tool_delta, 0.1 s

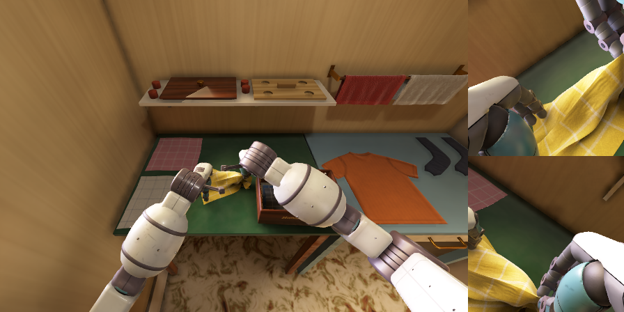R 49 597 472, 0 100 2, -1 -2 100, 0, tips 22 54 150, 30 70 153, 6 67 152. L -117 654 462, -1 99 14, 0 14 -99, 102, tips 21 3 153, 29 -119 154, 5 -119 155. Base. Head 0 46. Camera 683, 0 72 70, 100 0 0

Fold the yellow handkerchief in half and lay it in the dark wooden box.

R500500500t502515494i500487495m500498499 L500500503500500500499t500500500i500500501m500499500 B500500500
